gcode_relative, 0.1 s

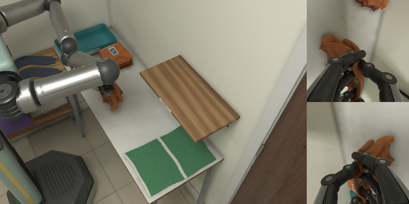R 515 -48 954, 63 5 -77, -77 2 -63, 1, tips 0 -5 144, 23 -3 144, 0 13 148, -23 2 146. L 516 57 949, 63 -4 -77, 77 3 63, 4, tips 0 8 144, 23 6 143, 0 -13 147, -23 -1 146. Base. Camera 152 -1052 2130, 33 53 -78, 85 -52 1

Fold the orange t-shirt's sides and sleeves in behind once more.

T1 G91 G1 X-6.3 Y0.0 Z3.4 A-0.1 B2.8 C0.3 S0.0
T2 G91 G1 X-6.4 Y-0.2 Z3.3 A-0.1 B2.8 C0.0 S0.0
